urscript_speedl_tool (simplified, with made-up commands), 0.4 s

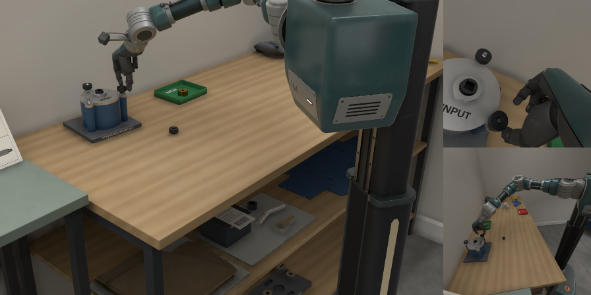R -280 609 1613, 0 100 0, -55 0 83, 24, tips 15 18 125, 16 70 125, 6 44 74, -10 40 66, -21 39 59. Base. Camera 731, 0 45 89, 100 -1 0

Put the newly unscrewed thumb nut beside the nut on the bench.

speedl(in_tool([0.041, -0.064, 0.001, 0.00, 0.00, 0.00]), a=5)
rq_move(209)
set_thumb([0.001, 0.000, 0.000])
set_index([0.000, 0.000, 0.000])
set_middle([0.000, 0.000, 0.000])
set_ring([0.000, 0.000, 0.000])
set_little([0.000, 0.000, 0.000])
set_base([0.000, -0.001, -0.001])
